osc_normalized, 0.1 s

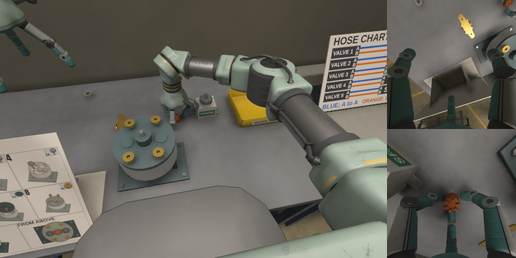R 587 -36 17, 0 0 -100, -24 97 0, 40, tips 0 -29 146, 24 14 146, -24 14 146. L 554 287 308, 0 0 -100, 0 -100 0, 142, tips 0 82 147, 71 -41 147, -71 -41 147. Camera 101 -12 569, 60 -11 -79, -18 -98 0

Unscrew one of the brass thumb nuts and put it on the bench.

[0.000, 0.000, 0.000, 0.000, 0.000, 0.000, 0.36, 0.000, 0.000, 0.000, 0.000, 0.000, 0.000, -0.006, 0.002, 0.002, 0.000, 0.000, 0.000, 0.000, 0.000, 0.000, -1.00, 0.000, 0.000, 0.000, 0.000, 0.000, 0.000, 0.000, 0.000, 0.000]
